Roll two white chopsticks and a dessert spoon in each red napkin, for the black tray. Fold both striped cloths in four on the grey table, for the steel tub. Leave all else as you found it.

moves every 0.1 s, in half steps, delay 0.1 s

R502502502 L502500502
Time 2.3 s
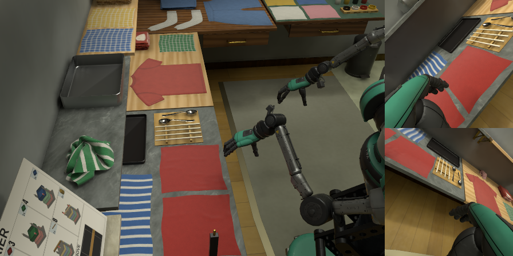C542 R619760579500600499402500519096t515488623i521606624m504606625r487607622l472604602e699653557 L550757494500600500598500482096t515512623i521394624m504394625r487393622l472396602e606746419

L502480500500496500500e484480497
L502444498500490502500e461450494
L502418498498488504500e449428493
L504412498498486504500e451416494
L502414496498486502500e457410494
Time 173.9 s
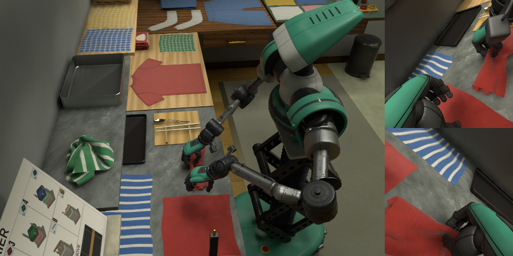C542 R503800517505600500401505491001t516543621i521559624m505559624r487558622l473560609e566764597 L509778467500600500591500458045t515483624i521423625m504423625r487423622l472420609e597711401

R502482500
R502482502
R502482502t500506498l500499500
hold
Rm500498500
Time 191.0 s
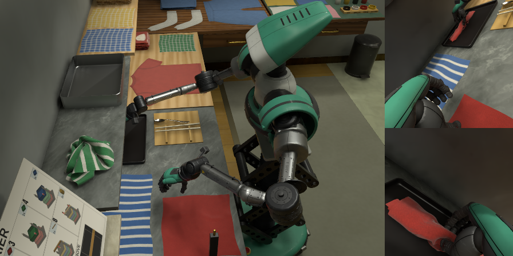C542 R408800562483598494402482492016t515532624i521563625m504563625r487562621l472564609e521744600 L484778465500600500591500458045t515483624i521423625m504423625r487423622l472420609e572712399

R506500501t500498500i500501500m500501500r500503500l500503500
Rt500494500i500506500m500505500r500507500l500507500
Rt500499500i500501500m500501500r500501500l500501500
R506500499t500494500i500507500m500506500r500506500l500506500
R506502499502500500500t500499500i500501500m500501500r500501500l500501500
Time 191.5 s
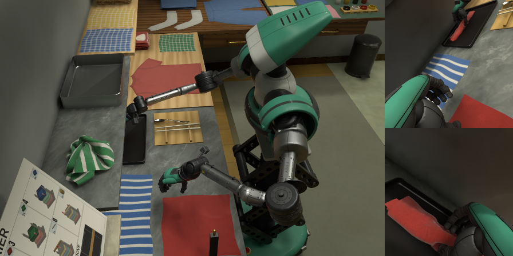C542 R408800562483598494402482492028t515525625i521568626m504569625r487569622l472571609e521744600 L484778465500600500591500458045t515483624i521423625m504423625r487423622l472420609e572712399

Rt500493500i500506500m500506500r500506500l500507500
Ri500504500
hold
hold
hold
hold
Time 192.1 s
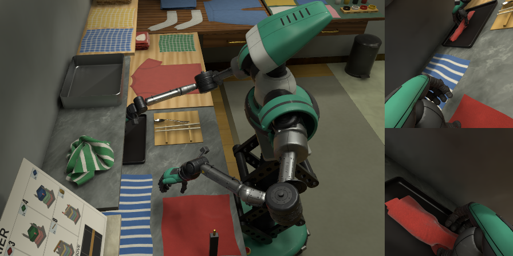C542 R408801562483598495402483492042t515518625i521575626m504575625r487575622l473578609e521744599 L484778465500600500591500458045t515483624i521423625m504423625r487423622l472420609e572712399

hold
hold
hold
R506498501
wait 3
R508484499500500504500i500501500m500501500r500501500
R510468499503500508500t500499500i500502500m500502500r500502500l500501500
R510460501503500510500
R510462501501502510500t500498500l500502500
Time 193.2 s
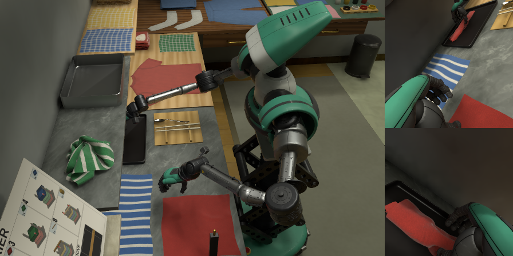C542 R408796562479598496403479491043t515518625i521576626m504576625r487577622l473578609e522745601 L484778465500600500591500458045t515483624i521423625m504423625r487423622l472420609e572712399

R510462501501502510500
R512464501503500508500i500501500m500501500r500501500
R529468509502494504500
R550476518502490498500t500499500i500501500m500501500r500502500l500501500
R562480520501488494500i500501500
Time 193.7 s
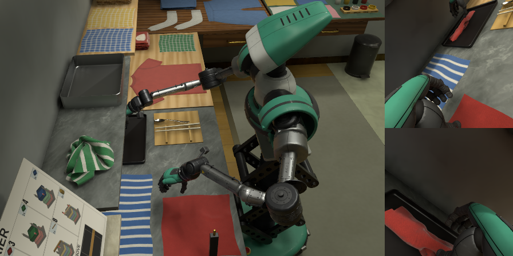C542 R412787563473596497404473489046t515516625i521577626m504578625r487578622l473580610e526745608 L484778465500600500591500458045t515483624i521423625m504423625r487423622l472420609e572712399

R564478520501488492500t500499500i500501500m500501500
R562478522501488492500
R562478522501488492500t500499500i500501500m500501500l500501500e516480541
R562480520499488492500e516476539
R558482519499490492500
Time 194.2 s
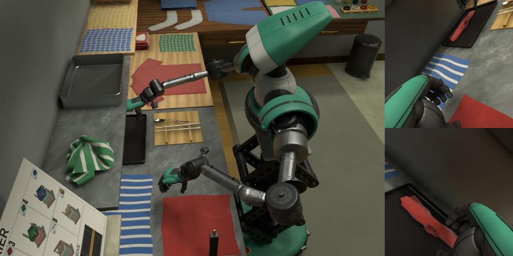C542 R428781569480598496405479479048t515515625i521579626m504579626r487579622l473581610e534743623 L484778465500600500591500458045t515483624i521423625m504423625r487423622l472420609e572712399

R537488513499492494500
R517498507
R504500502
hold
R504500502 L504502502t500503500i500498500m500498500r500498500l500498500
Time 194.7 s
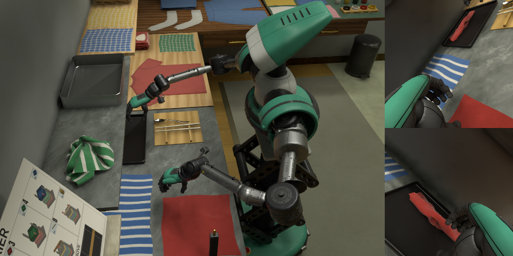C542 R435779571483598495405482474049t515515625i521579626m504579626r487579622l473582610e539739630 L484778465500600500591500458045t515483624i521423625m504423625r487423622l472420609e572711399

R515502509502488498500 L512508503500496500500i500497500m500497500r500497500l500497500
R526502516504476496500 L519514506500492500500i500498500m500498500r500498500l500498500
R532502521504470496500 L523516506500490502500t501505500i500495500m500495500r500495500l500495500
R532504521502468496500 L523518506500490502500t501502500i500498500m500498500r500498500l500498500
R532506519502468496500 L523518506500490500500t500507500i500493500m500494500r500494500l501496500
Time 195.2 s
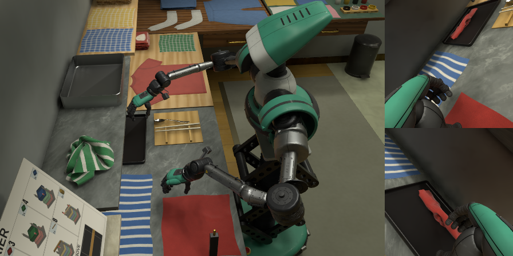C542 R439779574487599495410486458049t515515625i521579626m504579626r487579622l473582610e541736634 L487780466499600501593501463053t515487624i521419625m504419625r487418622l472416610e573712399

R532506519504470496500 L523518508500490500500t500502500i500498500m500498500r500498500l500499500
R532504519504470496500 L523516508500492500500t500507500i500493500m500493500r500493500l500495499
R532504519504468496500 L523518506500490500500t500502500i500498500m500498500r500498500l500498500
R532504519504468496500 L521518506500490500500t500507500i500493500m500493500r500493500l500493498
R532504519501470494500 L521518506500490500500t500502500i500498500m500498500r500498500l500498499
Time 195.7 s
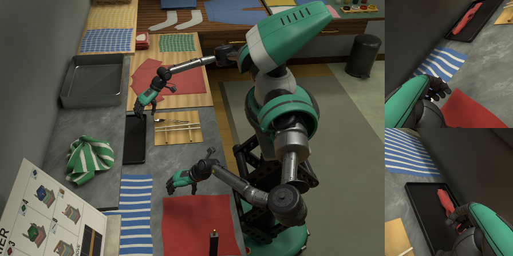C542 R447781579492600495426491433049t515515625i521579626m504579626r487579622l473582610e545731639 L492785468499600501596501471065t515493624i521413625m504413625r487412622l472411609e575713399

R532504519501470494500 L523516506500490500500t500507500i500493500m500493500r500493500l500494498
R530504519504468496500 L523516506500492502500t500503500i500498500m500498500r500498500l500497499
R526506520504468498500 L518518504498492502500t500508500i500493500m500493500r500493499l500493497
R520508518502468500500 L516518505498494500500t500503500i500498500m500497500r500497499
R516510519502470500500 L514520505500494500500t500506500i499494500m500494500r501494500l500494497
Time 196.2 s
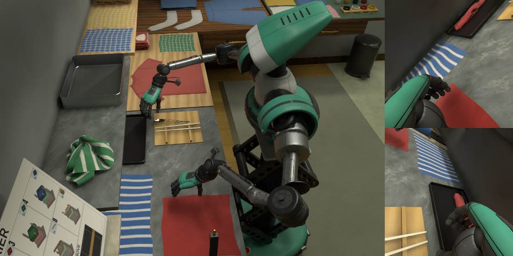C542 R454782584497600496448495415049t515515625i521579626m504579626r487579622l473582610e546729641 L497789469498600500598502479082t515502625i522405626m503405625r487405622l473406607e575715399

R516510519502470500500 L514520505500494500500t500503500i499497500l499495498
R516508519504468500500 L516520505500494500500t500504500i500495500m501495500r500495500l499493497
R516508521504468498500 L514518503500494500500t500503500
R516508521502470498500 L514518503500494500500t500503500i500497500m500496500r500497500l499496498
R518508518502470500500 L514520505500494500500t500503500i500498500m500497500r500497500l500497499
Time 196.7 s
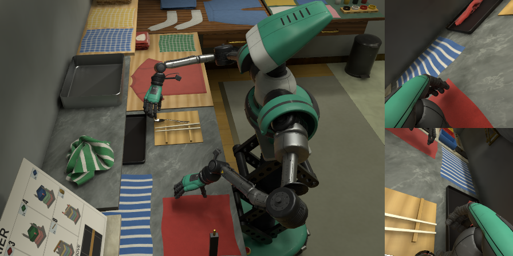C542 R458784589499600497475497403049t515515625i521579626m504579626r487579622l473582610e544730639 L500793470498600500599502484094t515507624i521399625m504399625r487398622l472399604e575717400

R516508519504470500500 L514520505500494500500t500503499i500498499m500497500r500497500l500498499
R516510519504470500500 L514520503500492500500i500498499m500497499r500497500l500498499
R518510518502468500500 L514518503500492500500t500502500i500496499m500497500r500497500l500498499
R518508518502470500500 L514518503500494500500
R511506513502482498500 L510512503
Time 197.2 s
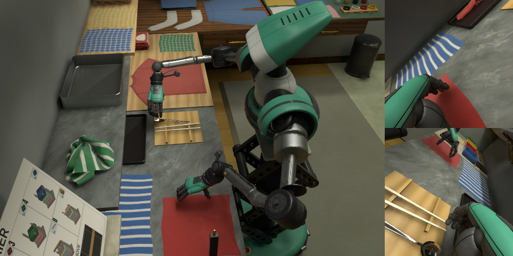C542 R461786594500600499504499400049t515515625i521579626m504579626r487579622l473582610e541731637 L503798471498600501600502491096t515511623i521398625m504394625r487393622l472396603e575720400

hold
R504500500500500500500
L504502500
hold
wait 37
L504510502
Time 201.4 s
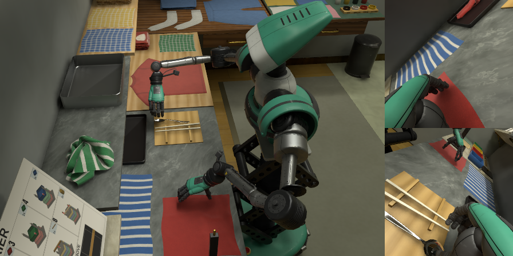C542 R462786594500600500509500400049t515515625i521579626m504579626r487579622l473582610e540731636 L504799472498600501600502491096t515512623i521396625m504393625r487393622l472396602e575721401

L504518502
L502522502
L502520502
L502514502
hold
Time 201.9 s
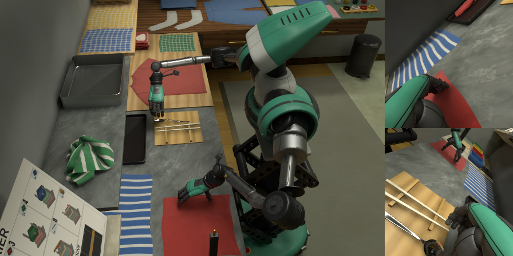C542 R462786594500600500509500400049t515515625i521579626m504579626r487579622l473582610e540731636 L504803472498600501600502491096t515512623i521396625m504393625r487393622l472396602e574723401

L504502500
hold
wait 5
L502506500
hold
L504508502
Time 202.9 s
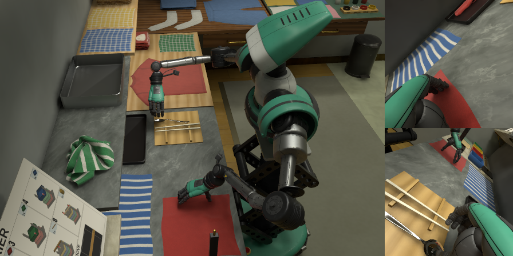C542 R462786594500600500509500400049t515515625i521579626m504579626r487579622l473582610e540731636 L504804472498600501600502491096t515512623i521396625m504393625r487393622l472396602e574723402

L504508500
L504508500
L502506500
hold
hold
hold
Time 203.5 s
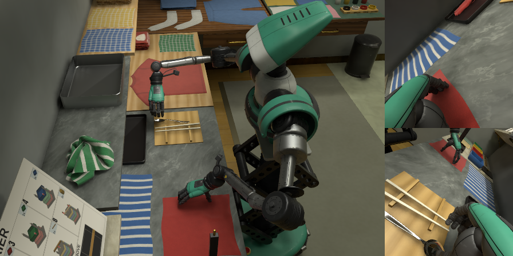C542 R462786594500600500509500400049t515515625i521579626m504579626r487579622l473582610e540731636 L504805472498600501600502491096t515512623i521396625m504394625r487393622l472396602e574724402

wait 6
L502504502
L501504512
L500506524
L499506530
R504502502 L499504532
L501504532
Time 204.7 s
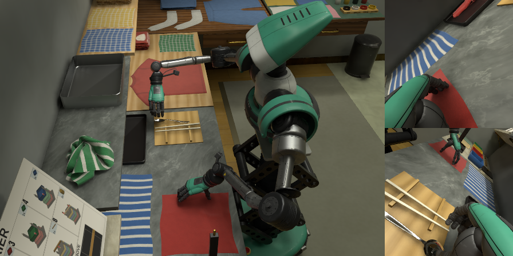C542 R462786594500600500509500400049t515515625i521579626m504579626r487579622l473582610e540731636 L503805476498600501600502492096t515512623i521396625m504393625r487393622l472396602e571727403

L501506532m501502500
L501506532
L501506532
L501506532
L499506532
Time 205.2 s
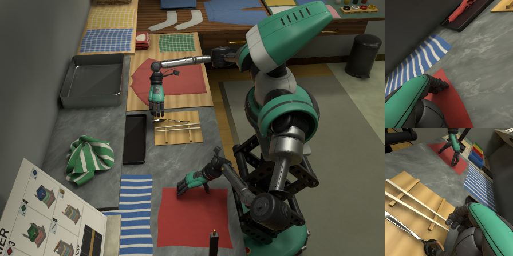C542 R462786595500600500509500400049t515515625i521579626m504579626r487579622l473582610e540731636 L502805485498600501600502492096t515512623i521396625m504394625r487393622l472396602e566733407

L499506530
L501506530
L501506532m500501501
L501506532
L501506532
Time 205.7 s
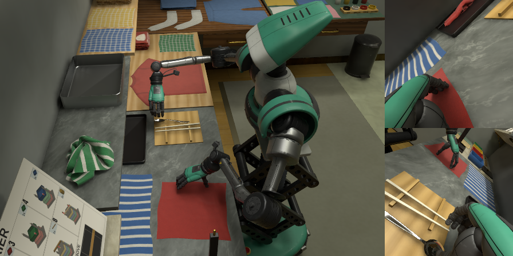C542 R462786595500600500509500400049t515515625i521579626m504579626r487579622l473582610e540731636 L501805494498600501600503492096t514512623i521396625m504393625r487393622l472396602e560739414

L501506530
L499506532m501502501
L501508528
L502508518
hold
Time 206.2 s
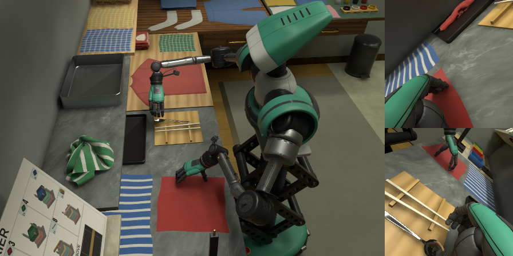C542 R462786595500600500509500400049t515515625i521579626m504579626r487579622l473582610e540731636 L500805502497600501600503492096t514512623i521396625m504393625r487393622l472396602e556743419

hold
Lt501501500
Lm501502501
hold
L503506510t501500500
L502506526
L499506538
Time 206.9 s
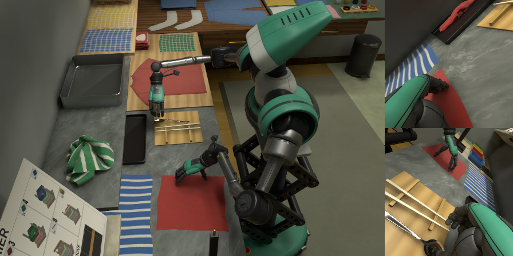C542 R462786595500600500509500400049t515515625i521579626m504579626r487579622l473582610e540731636 L500805503497600501600503492096t515513623i521396625m504393625r487393622l472396602e556744419

L500506542t499500500m501502501
L498506540t499500500
L500506540
L498506540
L498506542498502496500
